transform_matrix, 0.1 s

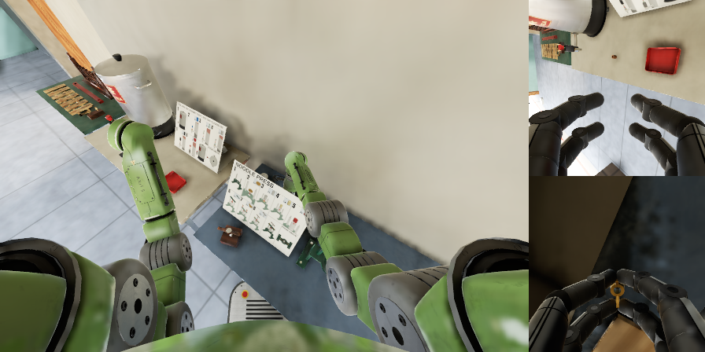R 559 -123 68, -11 4 -99, 98 -17 -12, 0, tips 18 -6 146, 18 7 146, -18 7 146, -18 -6 146. L 551 463 410, 45 55 -71, -38 -60 -71, 28, tips 18 22 147, 18 -22 147, -18 -22 147, -18 22 147. Base. Head 0 54. Camera 106 1 887, 58 0 -81, 0 -100 0
right matrix: 0.171 0.979 -0.113 0.559 0.985 -0.167 0.042 -0.123 0.022 -0.119 -0.993 0.068; gripper: 0.000; thumb: 0.018 -0.006 0.146; index: 0.018 0.007 0.146; middle: -0.018 0.007 0.146; ring: -0.018 -0.006 0.146
left matrix: 0.806 -0.380 0.453 0.551 -0.588 -0.597 0.546 0.463 0.063 -0.706 -0.705 0.410; gripper: 0.028; thumb: 0.018 0.022 0.147; index: 0.018 -0.022 0.147; middle: -0.018 -0.022 0.147; ring: -0.018 0.022 0.147
base: 0.000 0.000 0.000
head: -0.001 0.950

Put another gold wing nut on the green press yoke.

right matrix: -0.124 0.987 -0.099 0.576 0.991 0.128 0.036 -0.113 0.048 -0.093 -0.994 0.111; thumb: 0.018 0.014 0.134; index: 0.018 -0.023 0.127; middle: -0.018 -0.022 0.128; ring: -0.018 0.023 0.128
left matrix: 0.806 -0.381 0.452 0.551 -0.588 -0.597 0.546 0.463 0.062 -0.706 -0.705 0.409; gripper: 0.027
